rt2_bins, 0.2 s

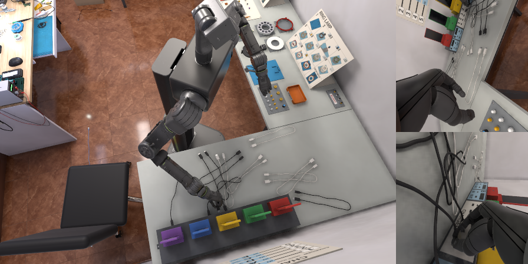R 327 -431 823, 44 -56 -70, 78 62 0, 6, tips 13 26 104, 13 52 106, 5 38 55, -8 36 48, -18 34 44. L 335 256 968, 39 18 -90, -42 91 0, 16, tips 13 -19 105, 13 -59 105, 5 -36 62, -8 -34 55, -18 -33 50. Base. Camera 278 -554 2103, -16 34 -93, 91 40 -1

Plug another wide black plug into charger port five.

0 131 126 127 129 127 129 255 128 128 128 128 128 128 128 128 128 128 128 128 128 128 128 128 128 128 128 128 128 205 128 128 128 128 128 128 128 128 128 128 128 128 128 128 128 128 128 128
